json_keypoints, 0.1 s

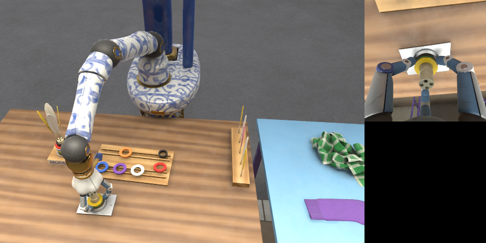R 664 -117 39, 0 0 -100, 62 79 0, 48, tips 0 -31 147, 30 16 147, -27 16 147. Base. Camera 1155 207 885, -72 -5 -69, -7 100 1
{"arm": {"points": [663.8, -117.1, 158.8, 642.7, -144.2, 38.8, 685.0, -90.5, 38.7], "thumb": [0.0, -31.0, 146.6], "index": [29.7, 16.2, 146.6], "middle": [-27.4, 15.8, 146.6]}, "base": [0.0, 0.0, 0.000]}

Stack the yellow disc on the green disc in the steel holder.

{"arm": {"points": [663.7, -117.2, 158.7, 640.7, -146.7, 38.7, 686.8, -88.2, 38.6], "thumb": [0.0, -35.5, 146.6], "index": [32.8, 18.2, 146.6], "middle": [-31.4, 18.3, 146.6]}, "base": [-0.1, 0.1, 0.000]}
